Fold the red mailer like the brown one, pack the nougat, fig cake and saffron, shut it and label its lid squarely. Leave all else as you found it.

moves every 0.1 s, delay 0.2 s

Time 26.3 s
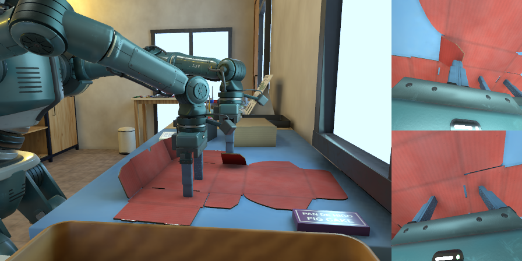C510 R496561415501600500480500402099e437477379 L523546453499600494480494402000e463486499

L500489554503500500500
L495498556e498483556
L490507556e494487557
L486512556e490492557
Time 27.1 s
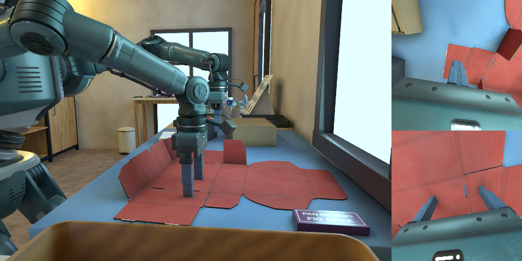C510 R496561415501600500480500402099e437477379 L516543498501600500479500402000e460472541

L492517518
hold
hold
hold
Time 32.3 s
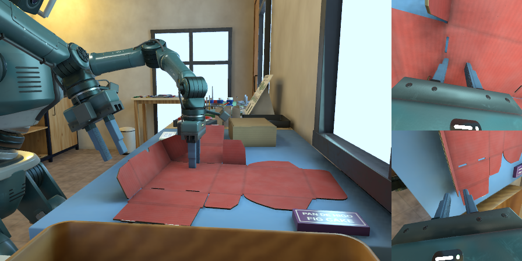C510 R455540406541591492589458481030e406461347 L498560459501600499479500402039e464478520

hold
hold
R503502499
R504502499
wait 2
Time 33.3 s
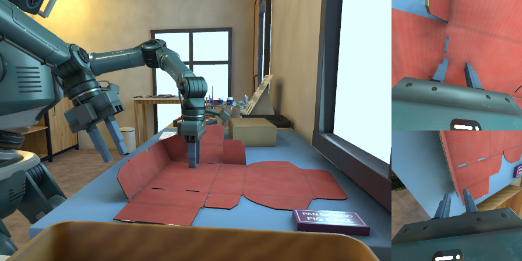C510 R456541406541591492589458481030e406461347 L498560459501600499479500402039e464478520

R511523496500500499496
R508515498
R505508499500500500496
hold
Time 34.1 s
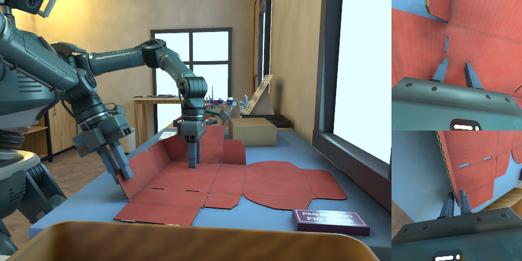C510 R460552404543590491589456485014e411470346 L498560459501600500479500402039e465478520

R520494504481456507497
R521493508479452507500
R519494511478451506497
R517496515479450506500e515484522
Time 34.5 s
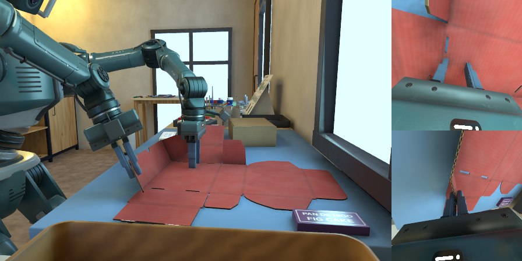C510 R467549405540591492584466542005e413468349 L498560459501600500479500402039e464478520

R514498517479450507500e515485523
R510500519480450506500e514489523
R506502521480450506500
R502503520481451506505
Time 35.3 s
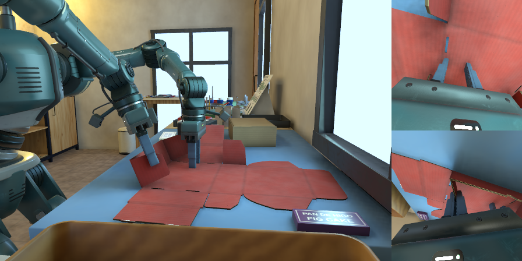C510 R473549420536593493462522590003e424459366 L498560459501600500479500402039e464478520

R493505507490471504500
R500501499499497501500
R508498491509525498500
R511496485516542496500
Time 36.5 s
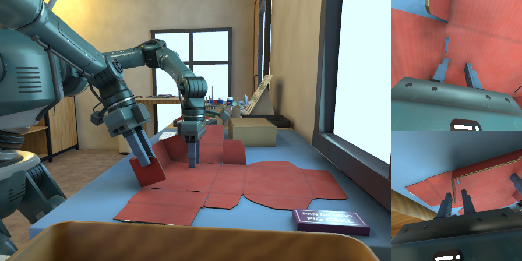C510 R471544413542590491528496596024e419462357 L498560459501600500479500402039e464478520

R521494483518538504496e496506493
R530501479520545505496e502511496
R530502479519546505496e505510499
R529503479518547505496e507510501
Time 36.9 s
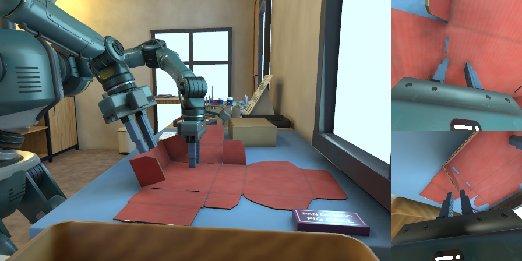C510 R474537408537593492566480572016e414461353 L498560459501600500479500402039e464478520

R528505478516547505496e509510504
R528508477514547506497e511510506
R528510477513548506497e514511509
R527510478511548506500e515510511
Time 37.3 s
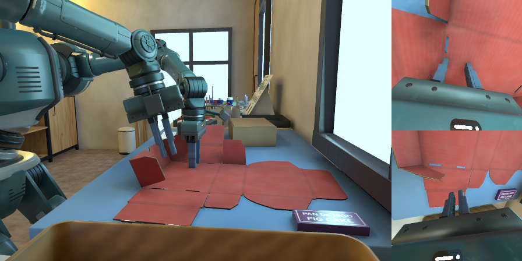C510 R487538397523597495597477496007e418467354 L498560459501600500479500402039e464478520

R527511478510549506497
R526513479508550507500
R525516481506550507500
R524521485505549507500
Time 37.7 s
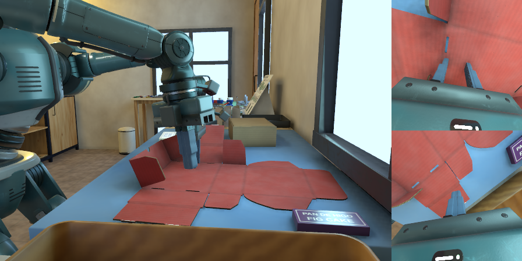C510 R497542389512599498576489436000e423470358 L498560459501600500479500402039e465478520

R521524488503546507500
R513516493501529504500
R506506497500510501500
hold
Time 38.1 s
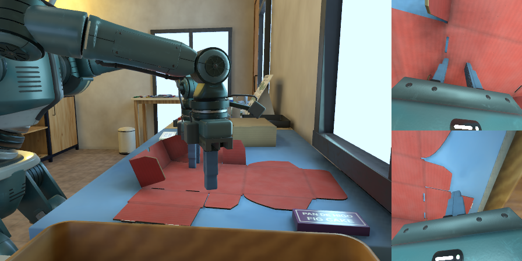C510 R506550384500600500516500401000e434481370 L498560459500600500479500402039e464478520

hold
R502502499500500500500
hold
R502510500500510500500
R503524501500529501500
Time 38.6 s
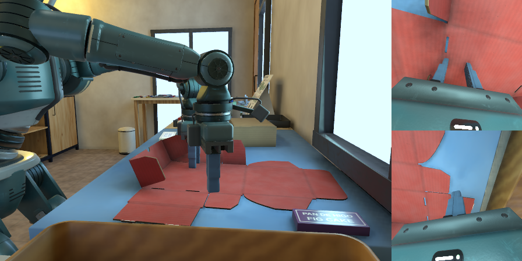C510 R506550383500600500514500401000e434481370 L498560459501600500479500402039e465478520

R503531502500532501500
R503527502500517500500
R503517505
R503508510
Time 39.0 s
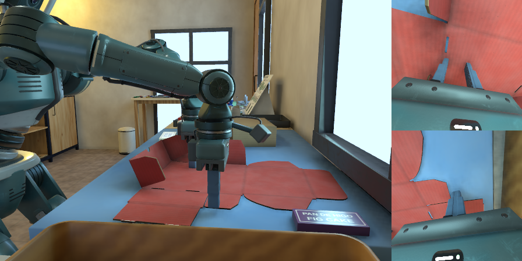C510 R506559384500600500481500402000e435485371 L498560459501600500479500402039e465478520

R504501513
R503496510 L500515500
R503489506
R503483509
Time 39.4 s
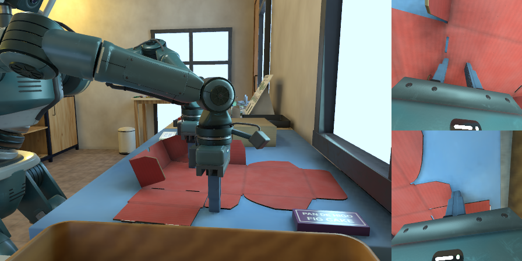C510 R507561386500600499479499402000e436486373 L498560459501600500479500402039e465478520

R504480512e501486505
R505479516
R506480521
R507483525
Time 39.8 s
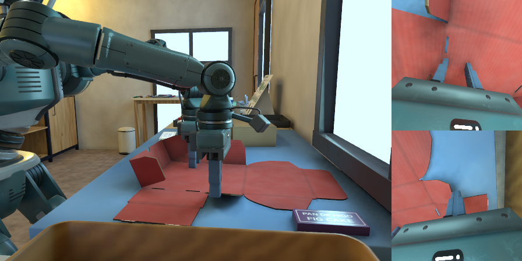C510 R507553388500600499479499402000e436482374 L498560459501600500479500402039e465478520

R508488529
R508495531
R508500531503499500500
R508502529505500499500
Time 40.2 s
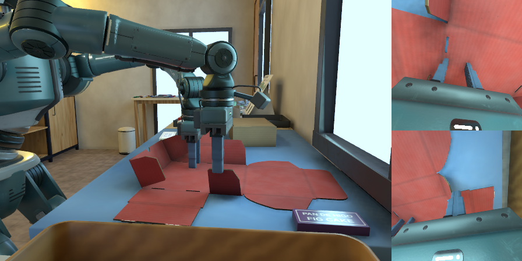C510 R509545398500600499479499402000e438478379 L498560459501600500479500402039e465478520

R507507526507500499500
R507512524507500499500
R507515522507500499500
R506517518506500499500
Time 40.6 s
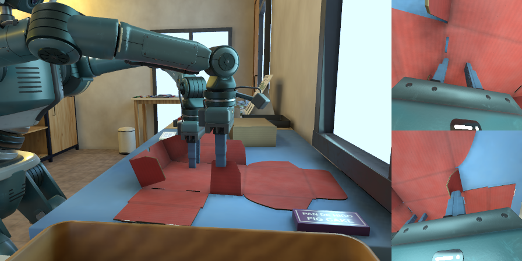C510 R512547411502600508480508402000e440481386 L498560459501600500479500402039e464478520

R505519516
R504520514
R504518511
R504515507
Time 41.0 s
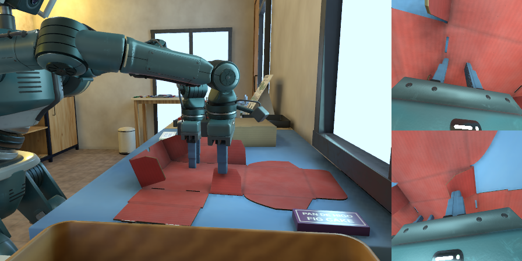C510 R513554419503599513480514403000e442487390 L498560459501600500479500402039e464478520

R502502500499500500500
R500483493496500501500
R498467482494500502500
R495461473492500502500
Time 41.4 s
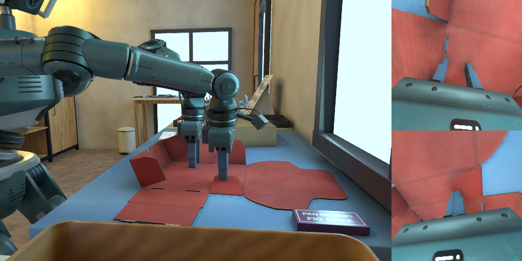C510 R514554419502599511480511403000e442486391 L498560459501600500479500402039e464478520

R491465464493500502500
R485475456495500502500
R479489452e480479458
R474498449e475482453
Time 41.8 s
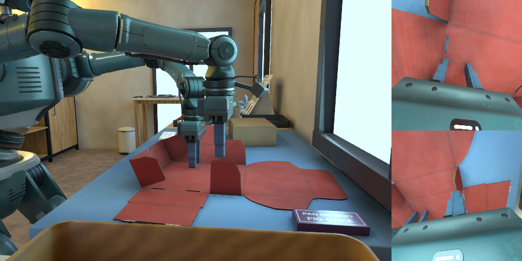C510 R510540408501600502480502402000e440477386 L498560459501600500479500402039e465478520

R470506452
R467512455
R465518458
R464522460
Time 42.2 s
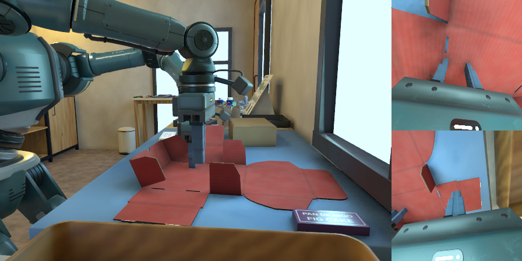C510 R497539386500600500480500402000e429470366 L498560459501600500479500402039e465478520

R468525466e470511467
R476524475e477513476
R485519485e486510486
R494510493
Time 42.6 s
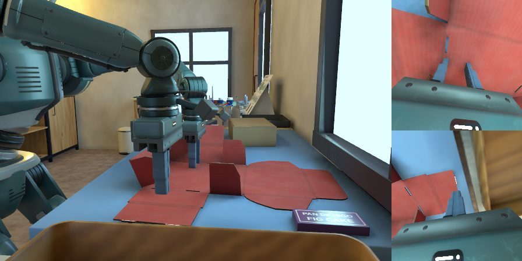C510 R481549370500600501480501402000e413473347 L498560459501600500479500402039e464478520

hold
hold
R502516501499500500500
R502529502
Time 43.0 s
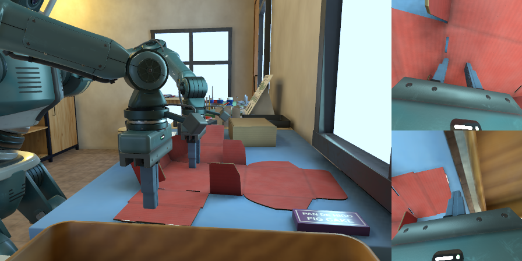C510 R479551368500600501480501402000e411474346 L498560459501600500479500402039e464478520

R501530502
R502520502
R504511508
R505503513
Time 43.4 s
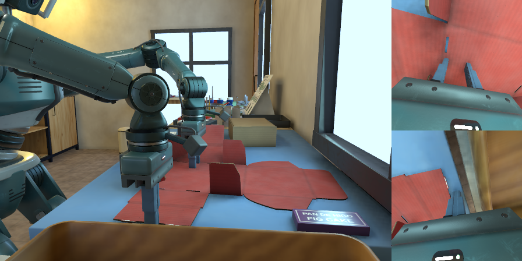C510 R479560369500600500480500402000e413478346 L498560459501600500479500402039e464478520

R504498512
R503491507
R503484509
R504480512
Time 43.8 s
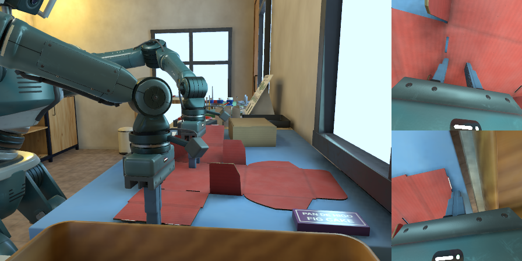C510 R480560371500600498479498402000e415478347 L498560459500600500479500402039e464478520

R505480515
R504483514
R502499501
R499517486
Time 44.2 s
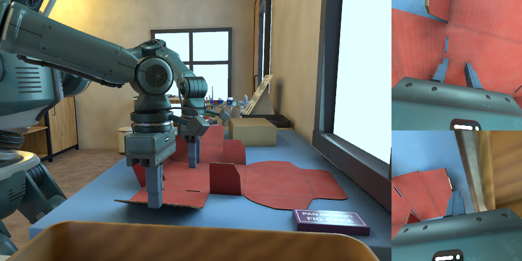C510 R480551374500600498479498402000e414474348 L498560459501600500479500402039e464478520

R498527484
R500526492
R502516504
R504503511e506498505
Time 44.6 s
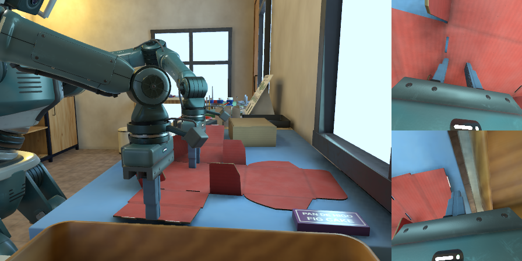C510 R479559370500600500480500402000e413479346 L498560459501600500479500402039e464478520

R504487511e504490505
R504473511
R505462517
R506456523
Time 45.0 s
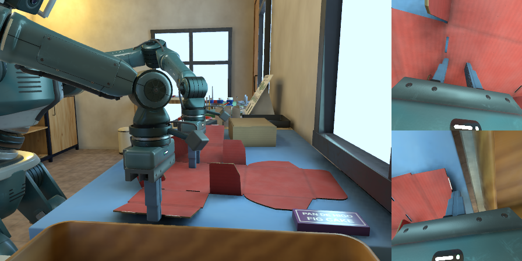C510 R480555373500600499480499402000e414475348 L498560459501600500479500402039e465478520

R508456531
R510460537
R511467544
R512474548e518483527
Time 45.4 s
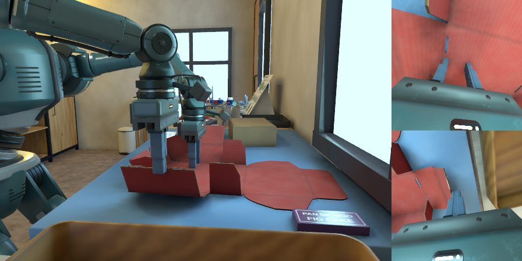C510 R482536384500600499480499402000e417468352 L498560459501600500479500402039e464478520

R512483547e519488528
R511491543e517493526
R509498534e514496522
R507500524
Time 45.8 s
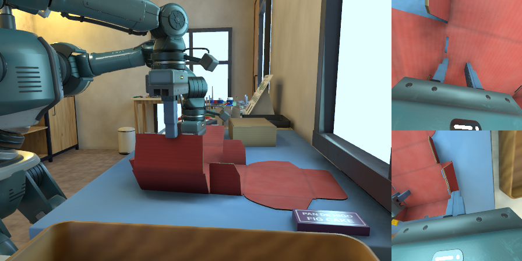C510 R486528402500600499480499402000e423463361 L498560459501600500479500402039e464478520

R504489511
R503480500501502501540 L499515501
R509486494501512501540 L493515502
R517500492500525502540 L488513503501500501531
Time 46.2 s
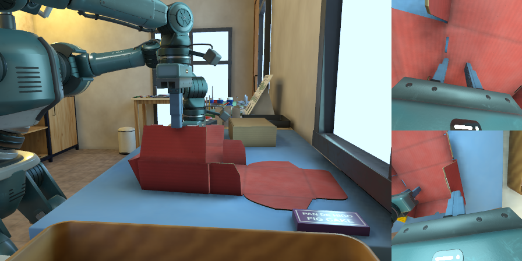C510 R488524410500600499479499402000e427461368 L498560459501600500479500402039e464478520

R522510492500537503540 L487505504
R524513492499544503540 L488497500
R523517492499546502540 L488494484
R521520494498547502540 L486494468
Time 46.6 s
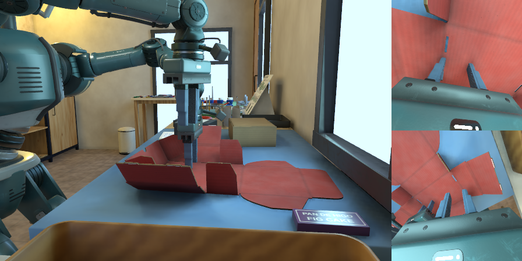C510 R495524407497600501441499419031e429461372 L495560460500600500479500402056e464477522

R519522495498548503540 L485499465
R518523496497546503540 L489504473e499502475
R516520497497539502540 L494512485e499504485
R512515498498530502538 L498517495
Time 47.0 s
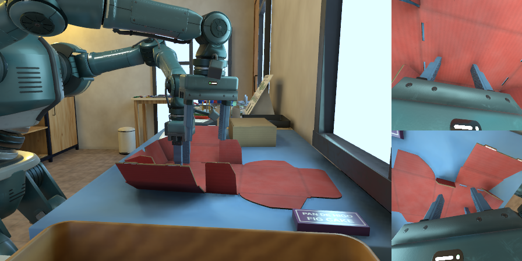C510 R505533404492600501401493485072e437470383 L489559447500600501479500402070e464477511

R507509498499517501500 L499515500
hold
R502502499500501500500
hold
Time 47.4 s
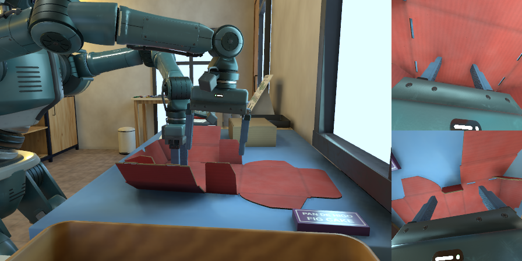C510 R508537404491600501401491513103e440475388 L489560445500600499479499402068e464477510

hold
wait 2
R501502499
hold
hold
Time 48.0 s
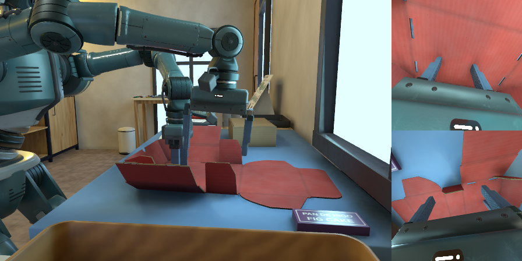C510 R508537404491600501401491514110e440475388 L489560445500600499479499402068e464477510

hold
R504517502500499500500
R505532504
R502536504
R497527501
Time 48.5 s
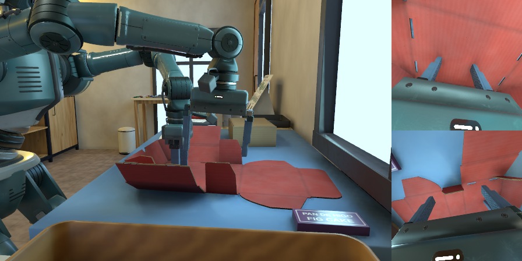C510 R508539404492600501401492513110e440476388 L489560445501600499479499402068e464477510

R491515501
R488505502
R490497502
R491493501
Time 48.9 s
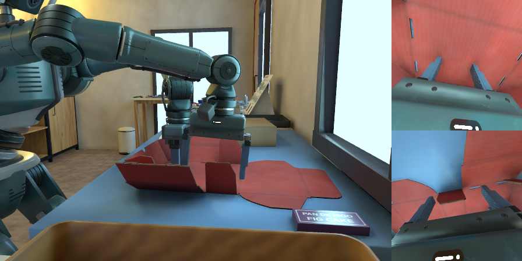C510 R506550406492600501401491513110e440480386 L489560445500600499479499402068e464477510

R489491502
R486491503
R483492504
R480494504e492490487
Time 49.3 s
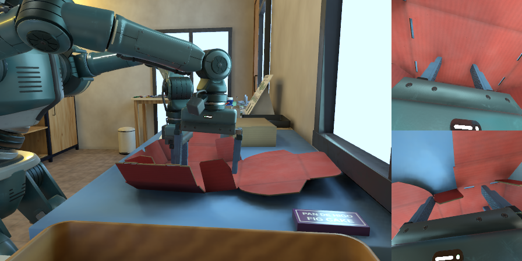C510 R502547406493600501401493513110e438474381 L489560445500600499479499402068e464477510

R478496504e492493486
R478498504501500505500e492493489
R478501504e494493492
R480504504500499504500e494495492
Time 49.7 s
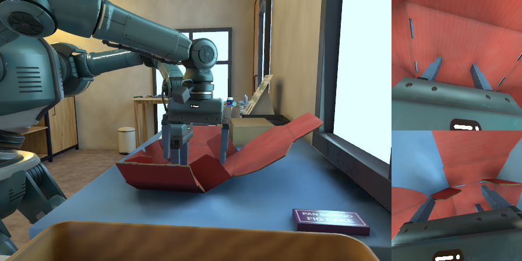C510 R496542408494600501401494513110e434469375 L489560445500600499479499402068e464477510

R481506504500499504500
R484508503 L499515500
R486508502501500506500
R488509502501500507500
